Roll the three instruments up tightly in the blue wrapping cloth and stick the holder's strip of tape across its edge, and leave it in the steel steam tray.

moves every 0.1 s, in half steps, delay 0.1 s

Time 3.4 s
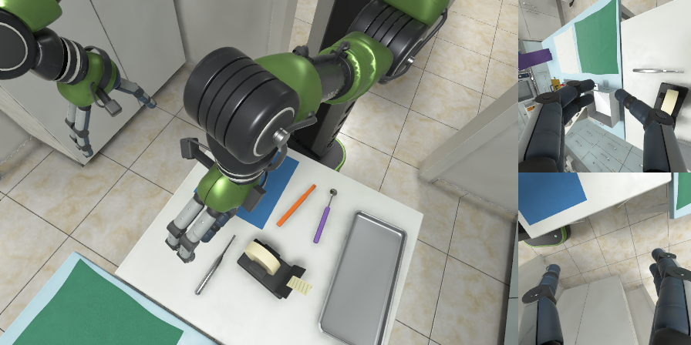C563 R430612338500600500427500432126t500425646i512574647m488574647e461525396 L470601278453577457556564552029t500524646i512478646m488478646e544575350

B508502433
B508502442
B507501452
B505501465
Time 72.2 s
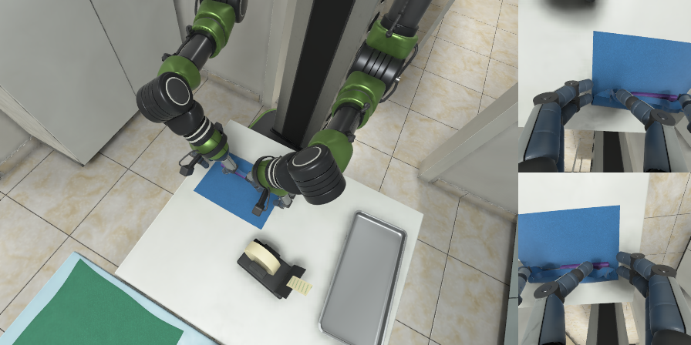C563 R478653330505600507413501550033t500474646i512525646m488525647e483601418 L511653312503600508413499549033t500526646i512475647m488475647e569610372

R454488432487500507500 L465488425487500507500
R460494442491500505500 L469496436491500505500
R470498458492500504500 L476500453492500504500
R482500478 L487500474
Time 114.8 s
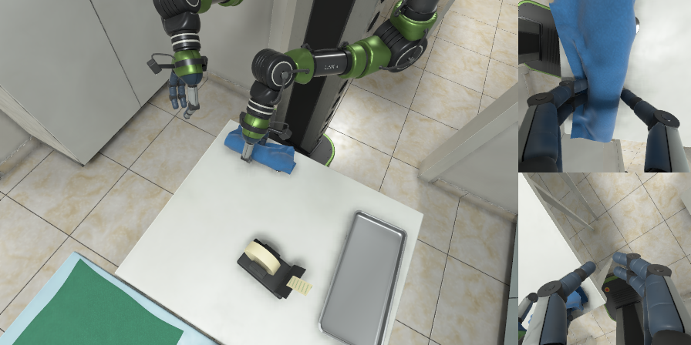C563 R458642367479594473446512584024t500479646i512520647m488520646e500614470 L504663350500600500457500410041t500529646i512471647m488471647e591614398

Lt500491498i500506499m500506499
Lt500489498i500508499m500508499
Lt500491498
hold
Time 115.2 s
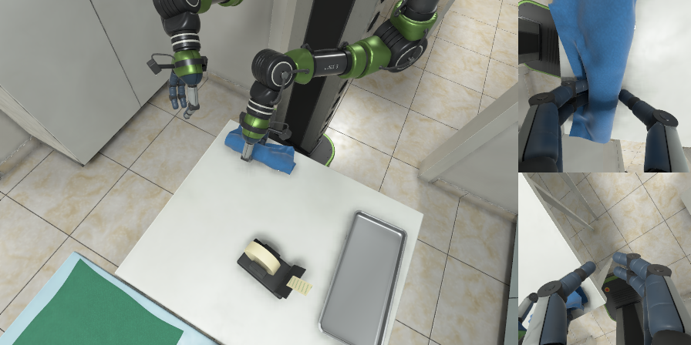C563 R458642367479594473446512584024t500479646i512520647m488520646e500614470 L504663350500600500457500410039t500527645i512471646m488471646e591614398

hold
Lt500492498
hold
hold
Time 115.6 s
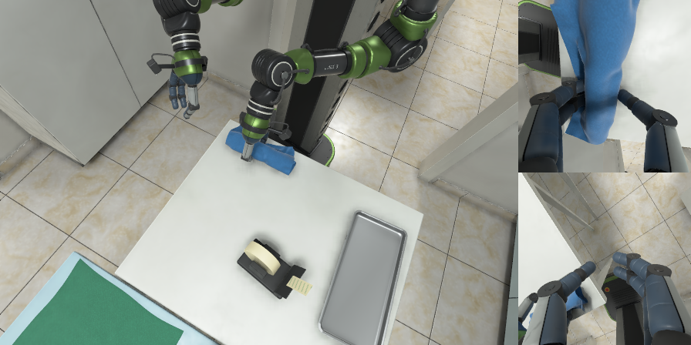C563 R458642367479594473446512584024t500479646i512520647m488520646e500614470 L504663350500600501457501410037t500526645i512472646m488473646e591614398

L505504504
L508502509
L512502520499504502500
L519500531500506500500
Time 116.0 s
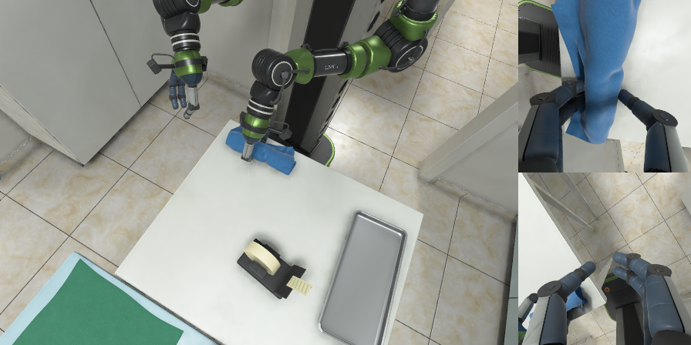C563 R458642367479594473446512584024t500479646i512520647m488520646e500614470 L504663350500600500457500410037t500527645i512473646m488473646e592614399

L524500540500510500500
L527500543500512500500
L524500540
L521500535500506500500
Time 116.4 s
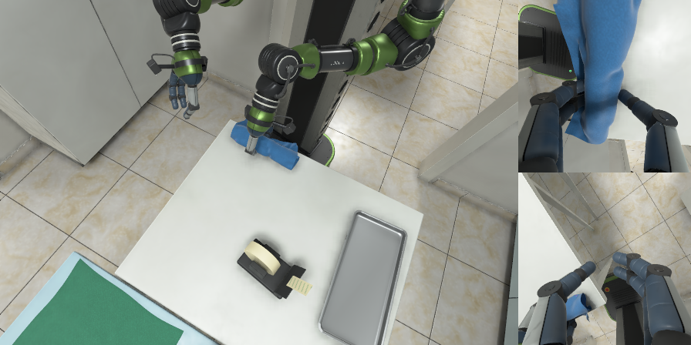C563 R458642367479594473446512583024t500479646i512520647m488520646e500614470 L508663357500600500452500412037t500527645i512473646m488473646e598613400

L514500524500504500500
L510500516
L505500509
hold
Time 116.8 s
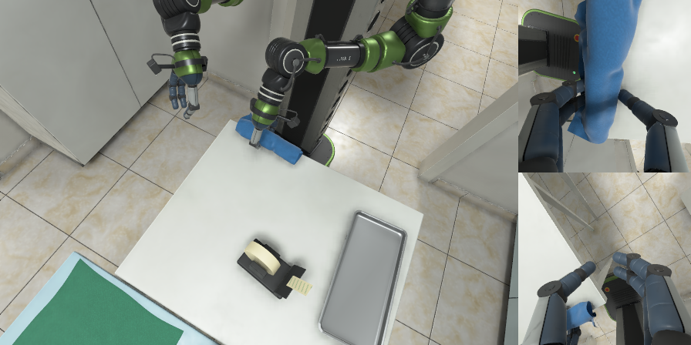C563 R458642367479594473446512584024t500479646i512520647m488520646e500614470 L510663360500600500450500413037t500527645i512472647m488473646e601612400

hold
hold
hold
hold
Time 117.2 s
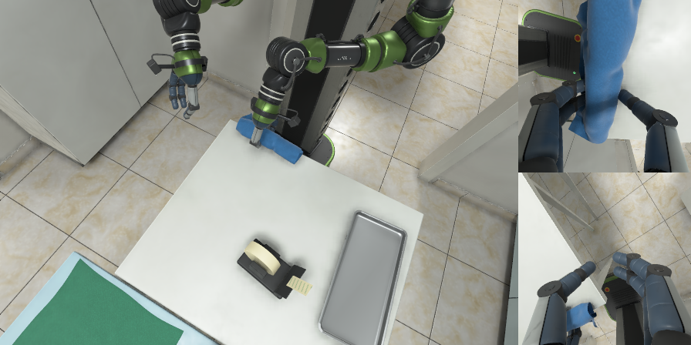C563 R458642367479594473446512584024t500479646i512520647m488520646e500614470 L510663361500600500450500413037t500527645i512472647m488473646e601612400

hold
hold
hold
hold
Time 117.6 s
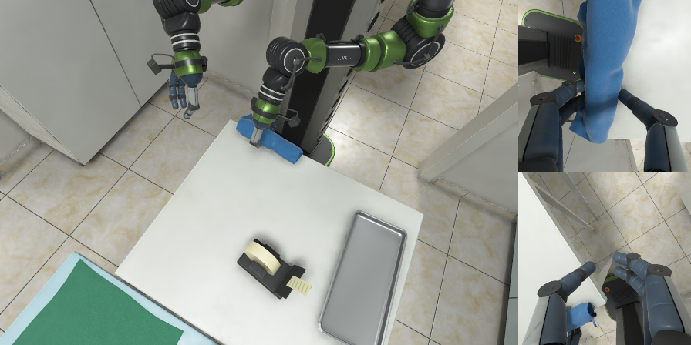C563 R458642367479594473446512584024t500479646i512520647m488520646e500614470 L510663361500600500450500413037t500527645i512472647m488473646e601612400

hold
hold
hold
hold
hold
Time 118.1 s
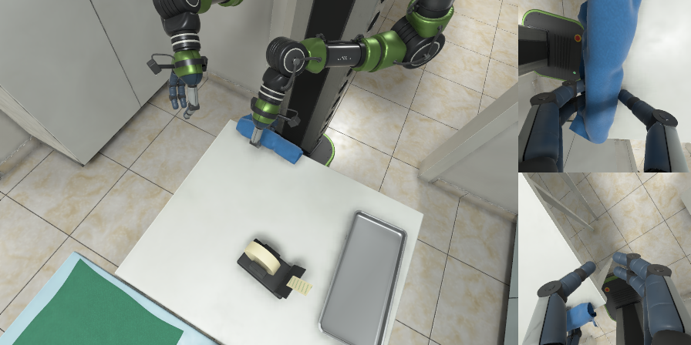C563 R458642367479594473446512584024t500479646i512520647m488520646e500614470 L510663361500600500450500413037t500527645i512472647m488473646e601612400

hold
hold
hold
hold
hold
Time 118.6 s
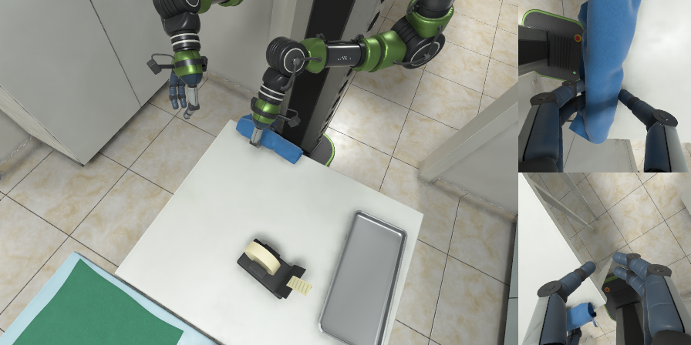C563 R458642367479594473446512584024t500479646i512520647m488520646e500614470 L510663361500600500450500413037t500527645i512472647m488473646e601612400

hold
hold
hold
hold
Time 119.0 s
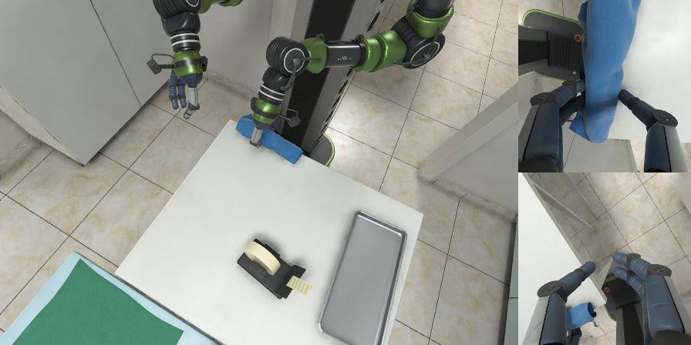C563 R458642367479594473446512584024t500479646i512520647m488520646e500614470 L510663361500600500450500413037t500527645i512472647m488473646e601612400

hold
hold
hold
hold
hold
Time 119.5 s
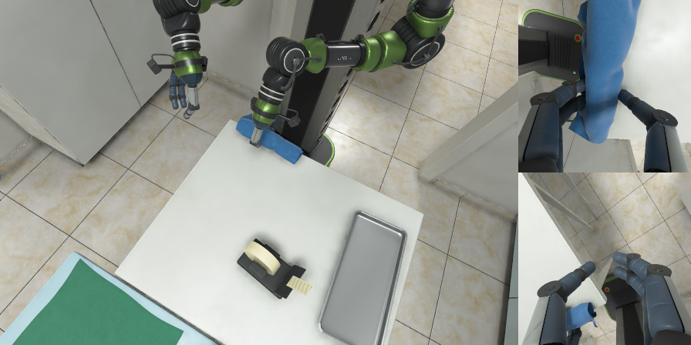C563 R458642367479594473446512584024t500479646i512520647m488520646e500614470 L510663361500600500450500413037t500527645i512472647m488473646e601612400

hold
hold
hold
hold
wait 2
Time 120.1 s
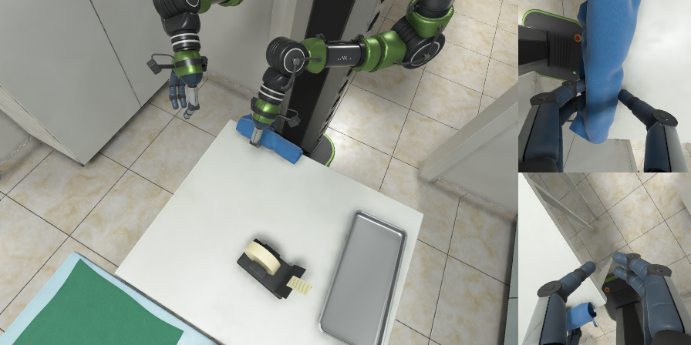C563 R458642367479594473446512584024t500479646i512520647m488520646e500614470 L510663361500600500450500413037t500527645i512472647m488473646e601612400

hold
hold
hold
hold
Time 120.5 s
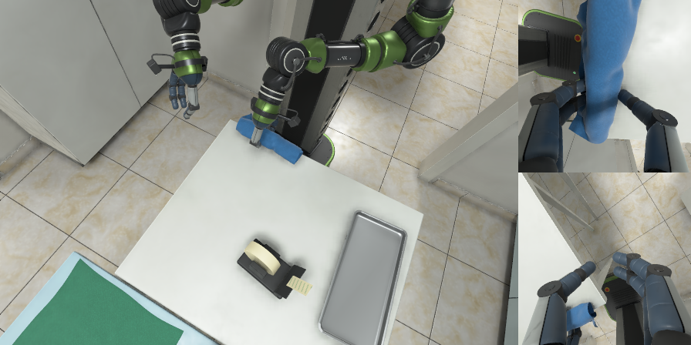C563 R458642367479594473446512584024t500479646i512520647m488520646e500614470 L510663361500600500450500413037t500527645i512472647m488473646e601612400

hold
hold
hold
hold
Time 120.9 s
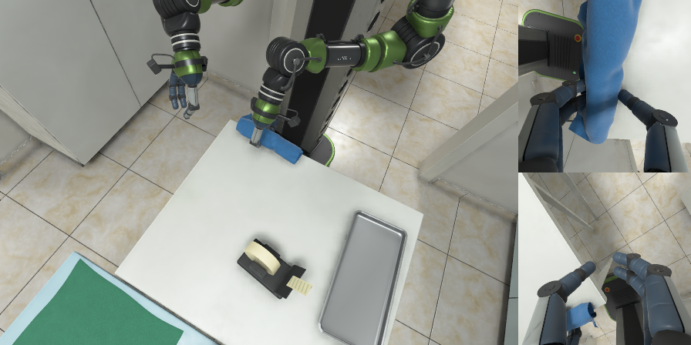C563 R458642367479594473446512584024t500479646i512520647m488520646e500614470 L510663361500600500450500413037t500527645i512472647m488473646e601612400

hold
hold
hold
L502500504
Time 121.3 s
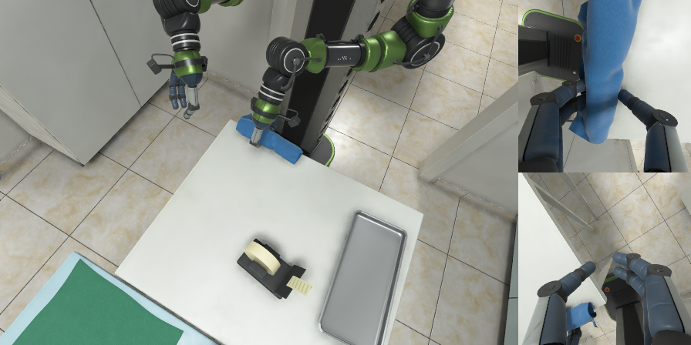C563 R458642367479594473446512584024t500479646i512520647m488520646e500614470 L510663361500600500450500413037t500527645i512472647m488473646e601612400

L503500505499500502500t500495499i500504499m500503499
L505502507491500505500t500501500i500499500m500499500
L505504507484500510500t500505500i500497500m500496500
L505508507476500514500t500506501i500497500m500496500
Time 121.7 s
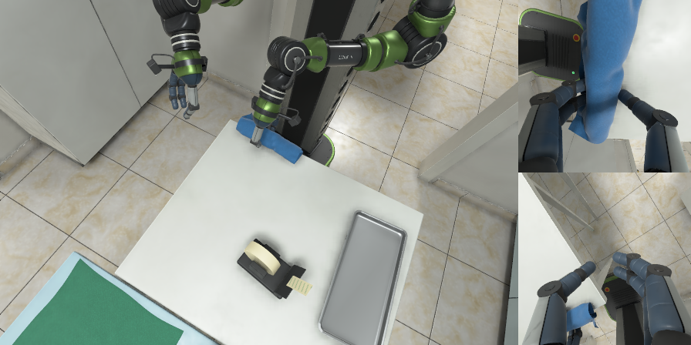C563 R458642366479594473446512584024t500479646i512520647m488520646e500614470 L510663361498600497450497413039t500528645i512471647m488472646e603612401

L505508507475500515500t500505501i500497500
L503506505480500512500i500499500
L502504504t500501500
hold
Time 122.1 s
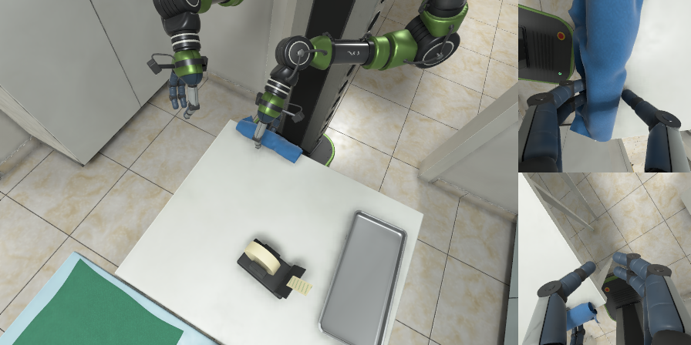C563 R458642367479594473446512584024t500479646i512520647m488520646e500614470 L511665362491598484451482415047t500533646i512469647m488469646e609610399

Lt500499500
hold
hold
Lt500495500i500505500m500505500
L500500500t500494500
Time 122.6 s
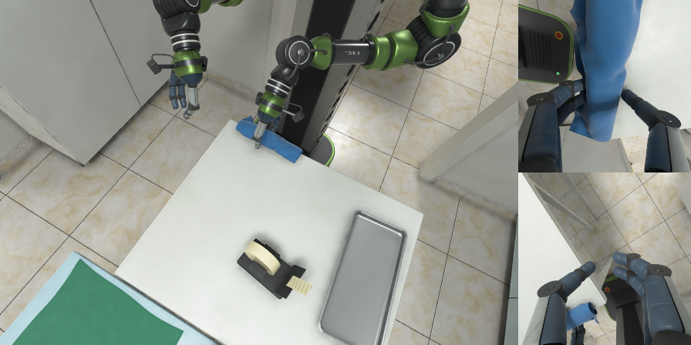C563 R458642367479594473446512584024t500479646i512520647m488520646e500614470 L511665362490598484451481415047t500533646i512469647m488468646e610610399

L498500499i500505500m500505500
Lt500494500i500505500m500505500
Lt500494500i500505500m500505500
Lt500494500i500506500m500505500
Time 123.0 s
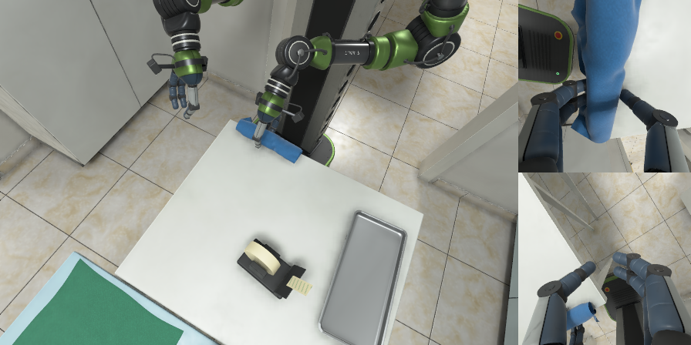C563 R458642367479594473446512584024t500479646i512520647m488520646e500614470 L510665361490598483451481415038t500529646i512474647m488473647e610610399

L502502501t500499499i500506500m500505500
Li500506500m500506500
Li500507499
Li500508499m500507499
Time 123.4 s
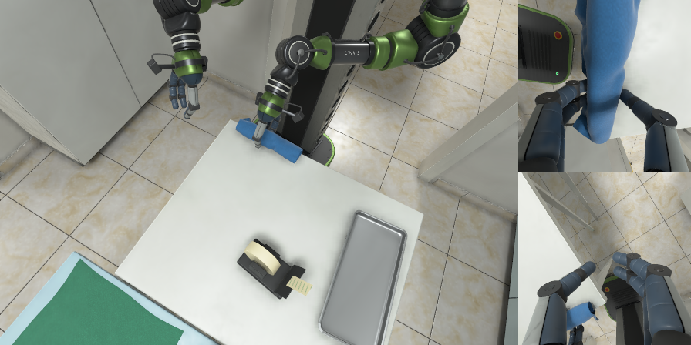C563 R458642367479594473446512584024t500479646i512520647m488520646e500614470 L510665361490598484451481415036t500529646i512477648m488476647e610610399

Lt500499500m500507499
Lt500499500i500503499m500507499
Lt500496499i500505498m500504498
Lt500493499i500507498m500506498
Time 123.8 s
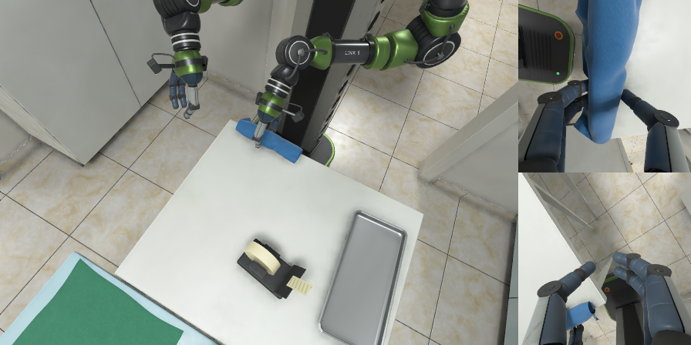C563 R458642367479594473446512583024t500479646i512520647m488520646e500614470 L511665362490598484451481415036t500531646i512478648m488478648e610610399

L498498499
L498496499
L498492499
L498486499
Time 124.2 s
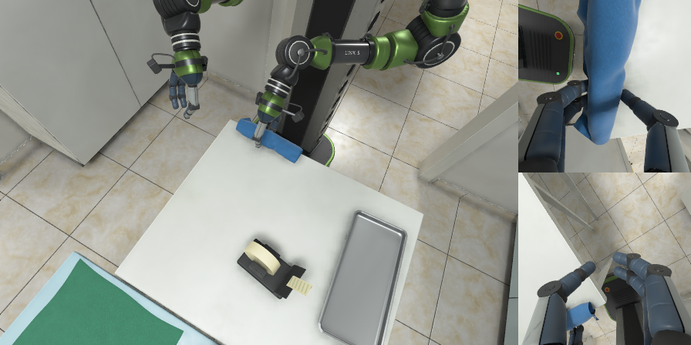C563 R458642367479594473446512584024t500479646i512520647m488520646e500614470 L511665362490598484451481415034t500529646i512478647m488478647e610610399

L498480496
L495478491
L490480484
L486484476t500495498i500506498m500504499
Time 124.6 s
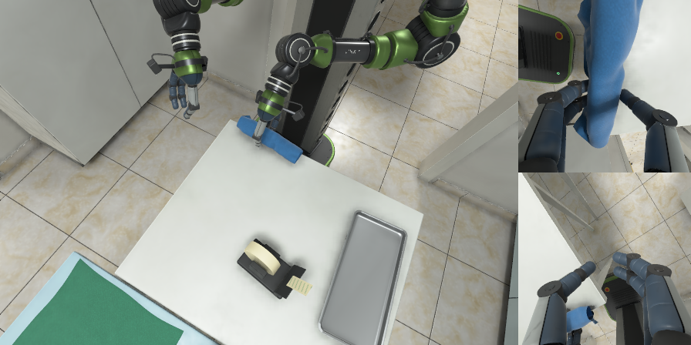C563 R458642367479594473446512584024t500479646i512520647m488520646e500614470 L510662361490598484451481415029t500527646i512480647m488481646e609610400

L481486469t500495499i500505499m500504500
L480488464
L477486461
L477486458t500497499i500504499m500503499
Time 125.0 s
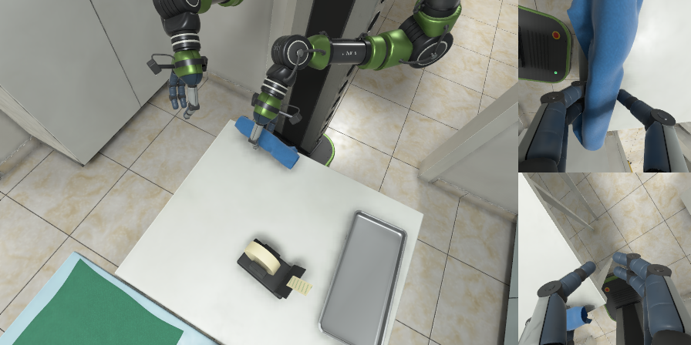C563 R458642366479594473446512584024t500479646i512520647m488520646e500614470 L507660356490598484451481415023t500524645i512484646m488484646e605611400

L476484460t500497499
L477484458i500504499
L479486465
L484490472
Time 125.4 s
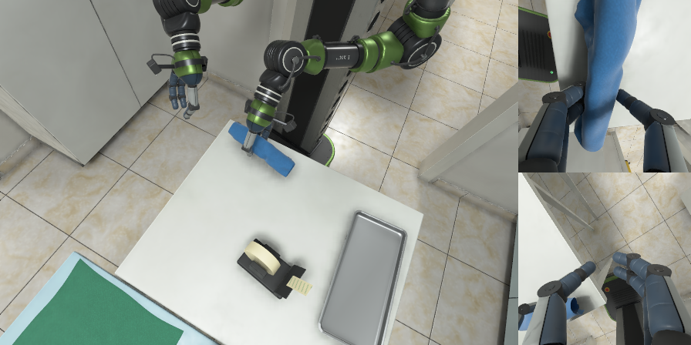C563 R458642366479594473446512584024t500479646i512520647m488520646e500614470 L503657348490598484451481415020t500523644i512486646m488486646e597613400

L490492484m500502500
hold
Lt500497500
hold
